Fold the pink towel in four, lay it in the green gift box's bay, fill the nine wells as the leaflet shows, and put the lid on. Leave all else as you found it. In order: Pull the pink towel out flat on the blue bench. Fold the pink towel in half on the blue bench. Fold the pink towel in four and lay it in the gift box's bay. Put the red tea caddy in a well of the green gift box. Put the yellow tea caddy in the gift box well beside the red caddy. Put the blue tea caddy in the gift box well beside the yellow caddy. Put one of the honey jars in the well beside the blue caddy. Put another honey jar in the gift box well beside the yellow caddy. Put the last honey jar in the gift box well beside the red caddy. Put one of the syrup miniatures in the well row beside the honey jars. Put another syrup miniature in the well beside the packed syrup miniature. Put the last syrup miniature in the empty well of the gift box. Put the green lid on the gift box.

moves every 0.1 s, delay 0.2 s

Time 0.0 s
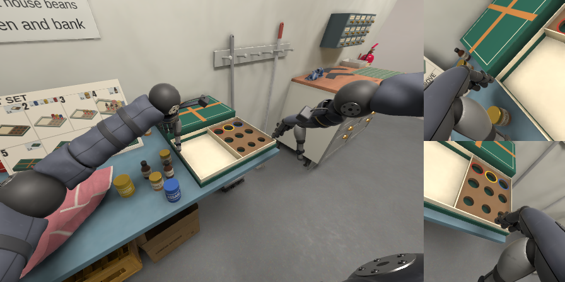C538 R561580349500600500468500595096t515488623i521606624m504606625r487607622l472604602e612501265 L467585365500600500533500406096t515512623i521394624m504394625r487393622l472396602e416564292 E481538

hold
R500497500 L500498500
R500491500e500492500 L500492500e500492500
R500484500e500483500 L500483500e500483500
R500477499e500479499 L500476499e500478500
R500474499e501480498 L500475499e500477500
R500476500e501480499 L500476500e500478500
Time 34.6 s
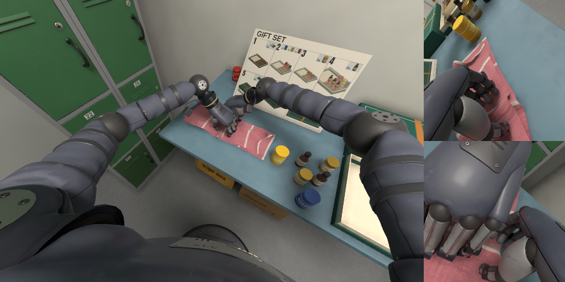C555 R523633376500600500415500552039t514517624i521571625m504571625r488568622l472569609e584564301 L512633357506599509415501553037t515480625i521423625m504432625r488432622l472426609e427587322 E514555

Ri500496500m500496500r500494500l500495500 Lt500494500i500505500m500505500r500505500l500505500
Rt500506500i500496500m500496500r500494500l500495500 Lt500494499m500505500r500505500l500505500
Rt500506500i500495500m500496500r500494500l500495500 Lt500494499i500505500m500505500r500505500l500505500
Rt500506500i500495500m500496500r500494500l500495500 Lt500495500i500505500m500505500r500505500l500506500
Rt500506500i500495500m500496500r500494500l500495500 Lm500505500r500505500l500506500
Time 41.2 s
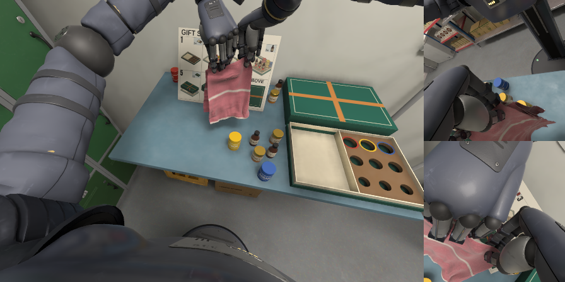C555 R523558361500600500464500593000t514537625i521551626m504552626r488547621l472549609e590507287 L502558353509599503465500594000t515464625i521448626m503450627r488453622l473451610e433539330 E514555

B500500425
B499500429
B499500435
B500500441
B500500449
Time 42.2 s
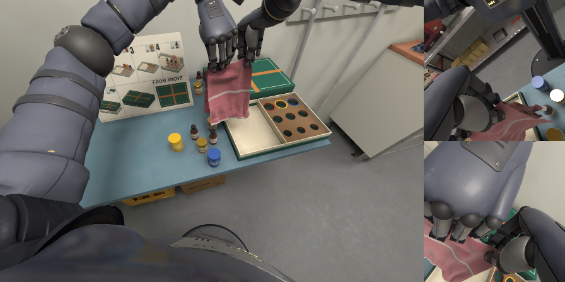C555 R523558361500600500464500593000t514537625i521551626m504552626r488547621l472549609e591507284 L502558353509600504465500594000t515463625i521448626m503450627r488453622l473451610e436539332 E514555

B515500496
B529500492
L502503505499499500500 B542499487
L504503507 B550499484
B552499484
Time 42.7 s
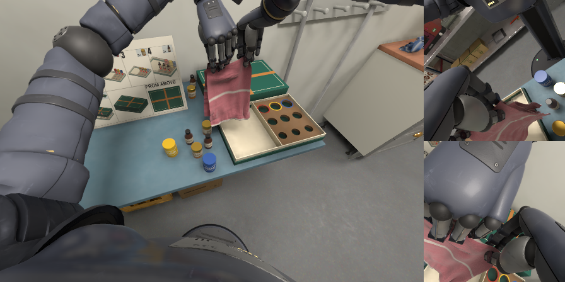C555 R523557361500600500464500593000t514537625i521551626m504552626r488547621l472549609e592507286 L501557353510599504464500593000t515463625i521448626m503450627r488453622l473451610e436540333 E514555

B549499486
B541500488
B528500492
B513500495
R499498496
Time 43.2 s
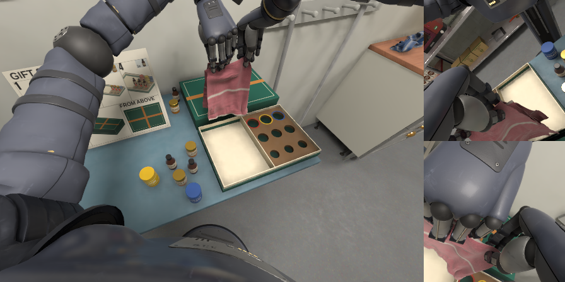C555 R523558361500600499464501593000t514537625i521551626m504552626r488547621l472549609e591506283 L501558353509600503464501593000t515463625i521448626m503450627r488453622l473451610e435539330 E514555

hold
hold
hold
hold
hold
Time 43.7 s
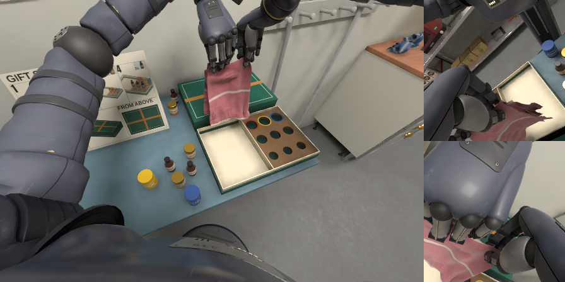C555 R523558362500600500464500593000t514537625i521551626m504552626r488547621l472549609e592507285 L502557353510599504464500593000t515463625i521448626m503450627r488453622l473451610e436540332 E514555

hold
hold
hold
hold
hold
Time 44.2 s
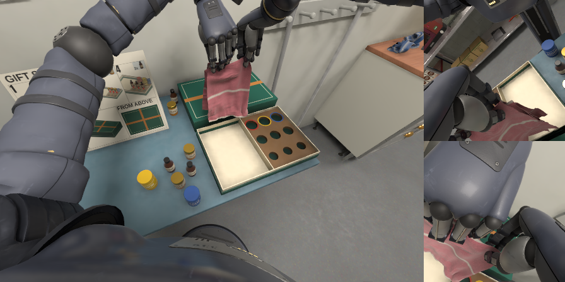C555 R523558361500600500464500593000t514537625i521551626m504552626r488547621l472549609e591507285 L501557353510599503464500593000t515463625i521448626m503450627r488453622l473451610e436540332 E514555

hold
hold
hold
hold
hold
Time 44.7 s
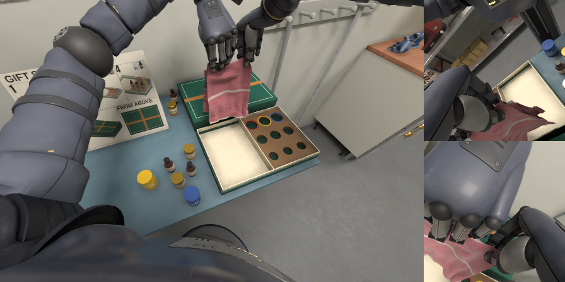C555 R523558361500600500464500593000t514537625i521551626m504552626r488547621l472549609e591507285 L501558353510599503464500593000t515463625i521448626m503450627r488453622l473451610e436540332 E514555

hold
hold
hold
hold
hold
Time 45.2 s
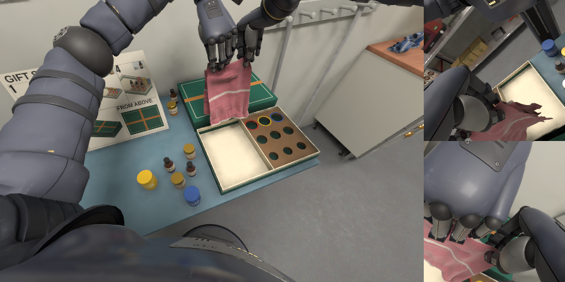C555 R523558361500600500464500593000t514537625i521551626m504552626r488547621l472549609e591507285 L501558353510599503464500593000t515463625i521448626m503450627r488453622l473451610e436540332 E514555

hold
hold
hold
R498512499 L498513499e492501499
R497526498 L497526498e487506499
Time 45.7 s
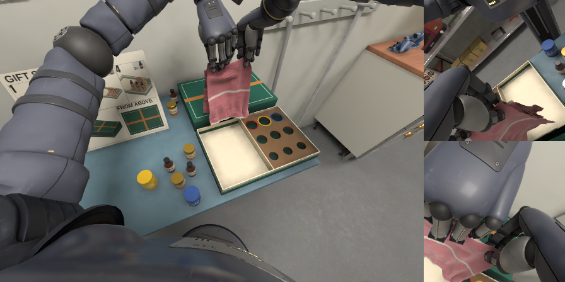C555 R523558361500600500464500593000t514537625i521551626m504552626r488547621l472549609e591507284 L501558353510599503464500593000t515463625i521448626m503450627r488453622l473451610e436540332 E514555

R497535499 L497535499e485513498
R498538500 L498538500
R500538499 L499538499
R501535496 L501535496
R504533490501500500500e504507501 L504533491
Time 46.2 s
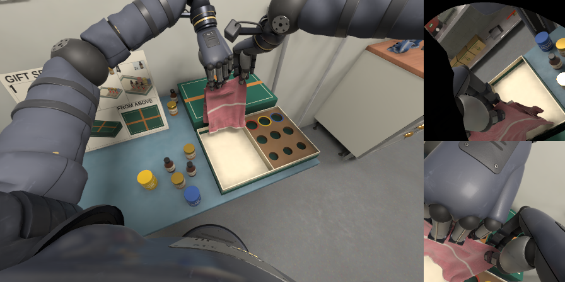C555 R521576361500600500464500593000t514537625i521551626m504552626r488547621l472549609e592512288 L500576352509599503464500593000t515463625i521448626m503450627r488453622l473451610e430547331 E514555

R506531486e506505499 L505531486
R507528482e509506498 L506529482501499500500
R508528480e511506497 L508527479
R508528478e511508497 L508526478500500500500
R509526478e512508496 L508526478
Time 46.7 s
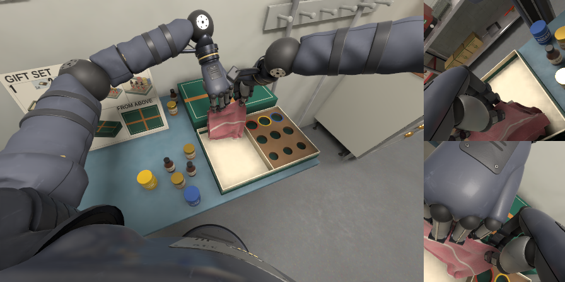C555 R525595352500600501464499593000t514537625i521551626m504552626r488547621l472549609e596516287 L504595344509599504463499593000t515463625i521448626m503450627r488453622l473451610e426556330 E514555

R509525477 L509525477
R509524476 L509524476
R510523475 L509523475
R510522475 L510522475
R510522475 L510521476
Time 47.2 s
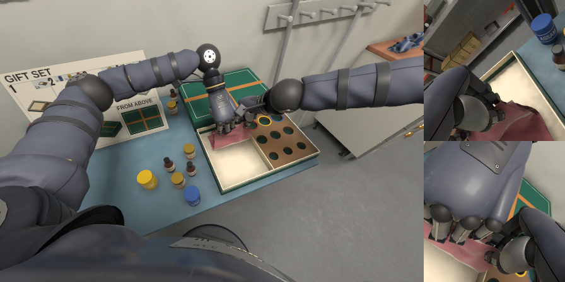C555 R529607340500600501464499593000t514537625i521551626m504552626r488547621l472549609e604522285 L508607332509599504463500593000t515463625i521448626m503450627r488453622l473451610e425564329 E514555

R510522477 L509521477
R509521478e512514495 L508520478
R508519479499499500500 L508519479
R508518480 L507519479
R507518481 L507518481
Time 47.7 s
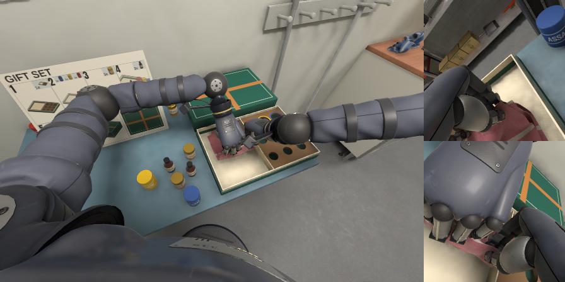C555 R535619327500600500463500593000t514537625i521551626m504552626r488547621l472549609e611531282 L514620318509599504463500593000t515463625i521448626m503450627r488453622l473451610e427571328 E514555

R507517483 L507516483
R506514486 L505513486
R503508492 L503507492
L501502497
hold
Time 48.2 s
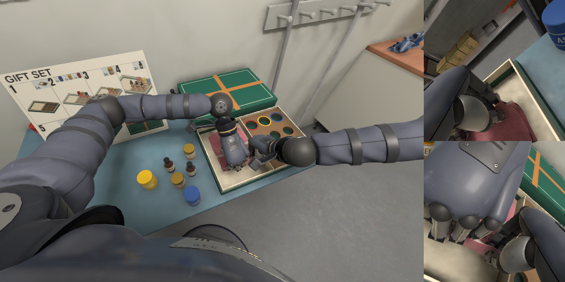C555 R538626320500600500463500593000t514537625i521551626m504552626r488547621l472549609e616539279 L517626311509599504463500593000t515463625i521448626m503450627r488453622l473451610e429576327 E514555

R500500500 L499500500
Rt503520493
Rt502514495i499495498m501498498r500505501l499504501 Lt501486495i500505498m501503497r499496500l499496500
Rt501501498i500506499m500507499r499514501l499512501 Lt500498498i500494500m501493498r499486501l498488501
Rt501493499i500508499m500511499r500516500l499515501 Lt500507499i500489500m501486500r500484500l499485500
Rt501490500i500513500m500512500r501510500l500516500 Lt500510499i500486500m501488499r501490500l500486500
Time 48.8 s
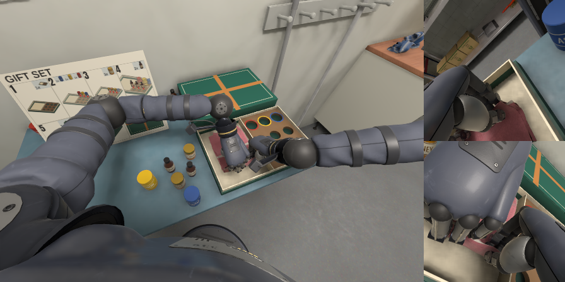C555 R538626319500600500463500593001t514537625i521552626m504553625r487549622l472551610e616539279 L517626311509599504463500593000t515463625i521447626m503449627r487451622l472449610e429576327 E514555

Ri500511501m500508501r501507500l501508499 Lt500510500i500491499m500491499r500493499l501492499
Rt500496501i500506501m500503501r500504500 Lt500504500i500497499r500496500l501496499
Lm500499500
R500498500 L500498500
R500492500 L500492500l500499500
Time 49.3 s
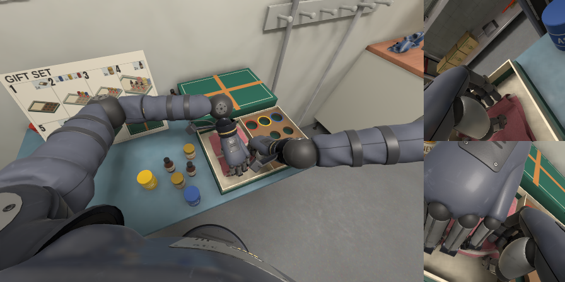C555 R538626320500600500463500593023t515528625i521565626m504566626r488565622l472567609e616539279 L517626311509599504463500593023t515472624i521434625m504434625r487435622l472433609e429576327 E514555

R499485499 L500485500
R498481498e499483497 L499481498
R498483496e498485497 L498483496
R498498494e499498500 L498498495
R499514494e500512503 L499514494
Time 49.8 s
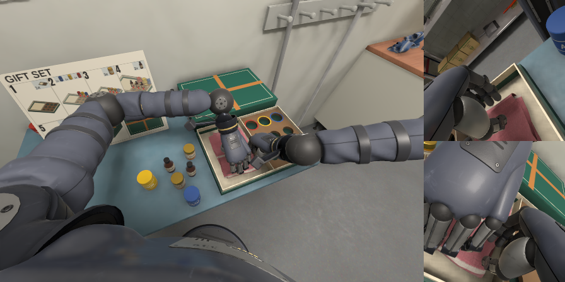C555 R537620319500600500463500593023t515528625i521565626m504566626r488566622l472567609e616533278 L516620311510599504463500593022t515472624i521435625m504435625r488434622l472432609e428573328 E514555

R501523494500500500500e501519504 L500522494
R502523496 L501524496
R501519498 L501520498
R500515499 L500514498
R500508499 L500507499
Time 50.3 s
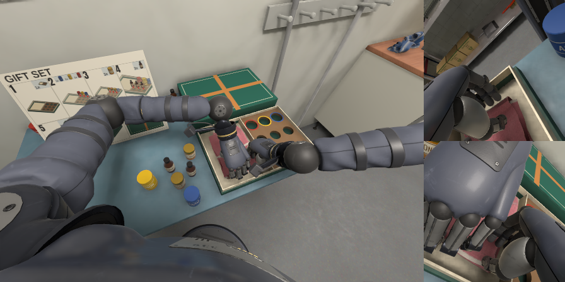C555 R537628316500600500463500593023t515528625i521565626m504566626r488566622l472567609e616541279 L516628308509599504463500593022t515472624i521435625m504435625r488434622l472432609e428578326 E514555

R500500499 L500501500
R500489500 L500489500
R500478500 L500477500e498488504
R502467501e502471492 L497468499e497481506
R506460502e503464486 L494461497
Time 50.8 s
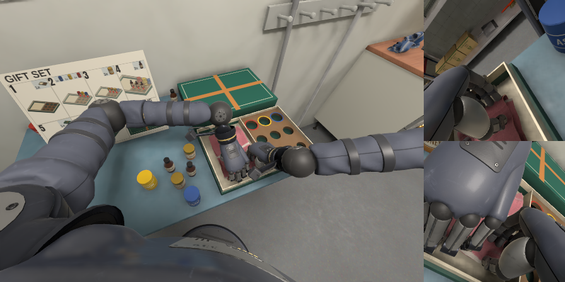C555 R537628316500600500463500593023t515528625i521565626m504566626r488566622l472567609e617539278 L516627308510599504463500593022t515472624i521435625m504435625r488434622l472432609e428576327 E514555

R510457504e506462479 L490456496
R511457504 L488456495
R510464503e507478478 L490465496
R507475503e508492484 L493476497
R504488502e505500492 L497489499
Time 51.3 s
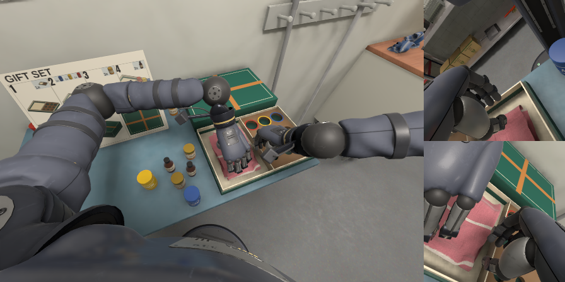C555 R542604318500600500463499593023t515528625i521565626m504566626r488566622l472567609e620522268 L511604306510599504463500593022t515472624i521435625m504435625r488434622l472432609e424565329 E514555

L499497500
hold
hold
L500500500
Lt499504502i500494502m500497501r500501499
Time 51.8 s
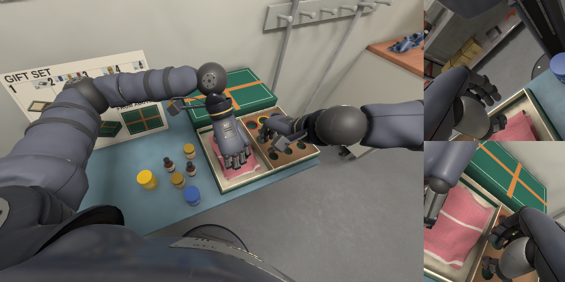C555 R543601318500600500463500593023t515528625i521565626m504566626r488566622l472567609e621522266 L510601305510599504463500593022t515472624i521435625m504435625r488434622l472432609e423564328 E514555

Lt499516503i501484503m500487502r501511493l501505499
Lt500530501i502470501m501475502r502525473l505519489
Lt501534497i502470498m502469500r502523458l507528471
Lt501525496m502474498r501512459l505522460
Lt500513497i501488497m501483498r501502472l502510466
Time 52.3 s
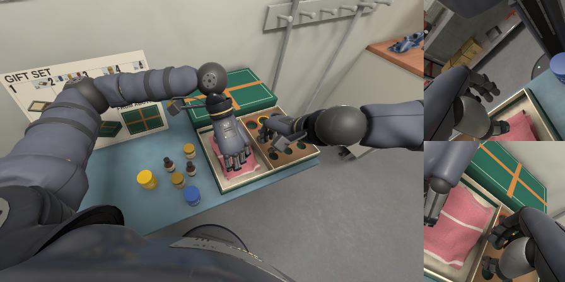C555 R543601318500600500463500593023t515528625i521565626m504566626r488566622l472567609e621522266 L510601306509599504463500593065t515493627i522411628m505416628r489454604l476446602e423564329 E514555

Lr500500490l500501480
Ll500499492
Lr500500498l500499497
Lr500499497
R500499500l500501500 Lt500495501i500504501m500501499l500500499
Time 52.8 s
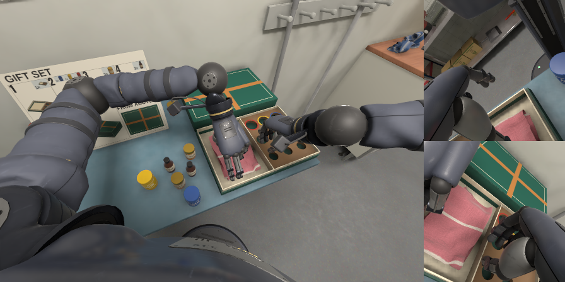C555 R543601318500600500463500593023t515528625i521565626m504566626r488566622l472567609e621522266 L511601306510599504463500593096t515512623i524394624m506394626r490461569l479461561e423564329 E514555

R500491500t500492500i500509500m500508500r500509500l500509500 L491499501500498500500t500485501i500513501m500510499
R500479500t500483500i500517500m500517500r500517500l500517500 L477498504500494500500t500484501i500515501m500511500
R499468500t500480500i500520500m500516500r500516500l499520500 L463496506501490499500t500488500i500512500m500513500
R498460499m500514499r500512500l500513499 L452495507501487499500t500495500i500504500m500506500
R499457499r500507500e497477482 L447495507501486499500i500502500m500505500e440490465
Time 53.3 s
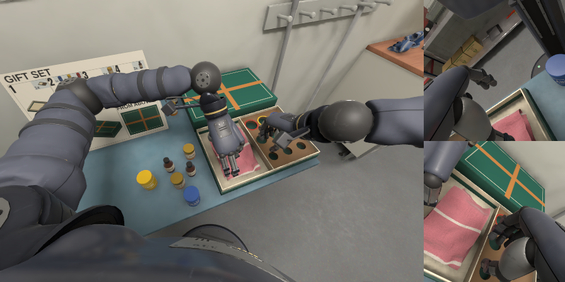C555 R543595318500600500463500593045t515517625i521577626m504577626r487578622l472580610e621517262 L504601307509599505458500591076t515497624i524408626m506404625r490460566l478461560e411563324 E514555

R500457500m500504500e497478483 L446495508500486500500i500501500m500504500e442487459
R502457499l500503499e499484483 L447494509500485500500m500503500
R504458497e501488482 L448495509501485500500
R511461491e507495476 L447495509501486500500
R520466484500499500500l500502499e514504468 L447494508500486500500
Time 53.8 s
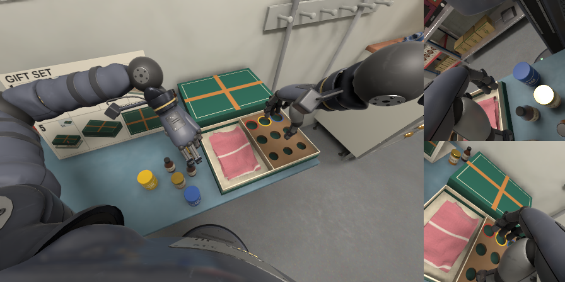C555 R544572318500600500463500593066t515507625i521587626m504587625r487587622l473587610e621508252 L475598312509599509434499576068t515494624i523412625m506412625r490460566l478461560e381557300 E514555

R530477476500498500500e521516461 L447494508500485500500
R538489471500497500500e525528456 L448495508501485500500
R542497469l499504499 L448495508501485500500
R542500468499498500500 L447495509501485500500
R541500468499497499500l499503499 L447494509501484500500
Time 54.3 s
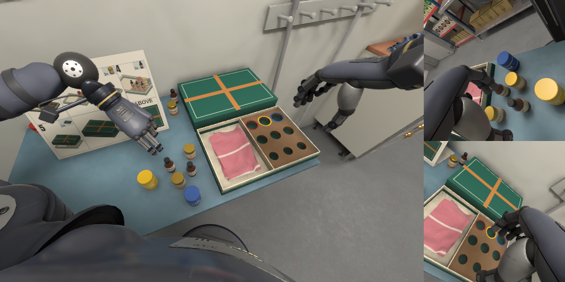C555 R561559305500600501460499592066t515506625i521587626m504587625r487587622l473586610e632519231 L442594317507599513414499552068t515494624i523412625m506412625r490460566l478461560e366548270 E514555

R541501468499497499500 L447494507501482500500
R542501468500497500500 L447494507501481501500
R542501468 L447494507501480501500e501493468
R542500468499498499500 L447494506501479501500e502495471
R542500469499497499500 L447494506501478501500e503494474
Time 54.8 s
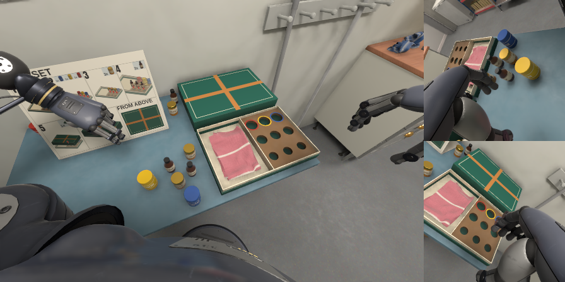C555 R581558289499600501456498590066t515506625i521587626m504587625r487587622l472589609e637547208 L416591321503599517403499523068t515494624i523412625m506412625r490460566l478461560e365541247 E514555

R542500469499497499500 L447493506502477501500e503496476
R542501468499498499500e489529478 L447493505502476501500e503497479
R542502468499498499500e489523479 L447493504502475501500e503495482
R541504469499498499500e489520482 L448492504501474502500
R536511473499498500500e487517479 L448492504501474502500
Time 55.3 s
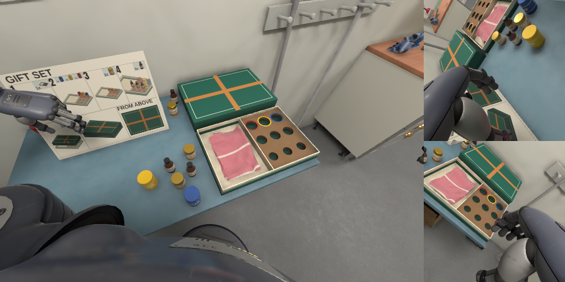C555 R604559271499600501451499587066t515506625i521587626m504587625r487587622l472589609e631566194 L386588324495598519402498480068t515494624i523412625m506412625r490460566l478461560e366539234 E514555

R530522478e484516476 L447492504502473502500
R521530485499499499500e483513476 L447493504502473502500
R512534492 L447493505502473501500
R505535497499500499500 L447494506502472501500
R501534500 L447496508502472502500
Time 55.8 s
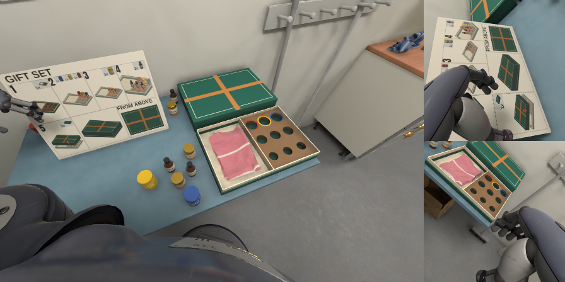C555 R619569259499600501448499586066t515506625i521587626m504587625r487587622l472589609e623575182 L356584326483597515425498434068t515494624i523412625m506412625r490460566l478461560e368536231 E514555

R500530500 L449501512502473502500
R500525500e490511494 L450506517502474502500
R500516500 L456515523501476502500
L465525530501480502500
L479534534501487502500
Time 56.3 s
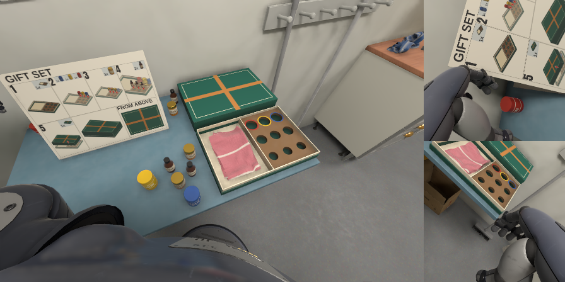C555 R620586259500600500448500586066t515506625i521587626m504587625r487587622l472589609e617581177 L325585333475597507471499404068t515494624i523412625m506412625r490460566l478461560e366535239 E514555

L492539536500493501500
L500541536
L503541536500499501500
L504536527
L503529515
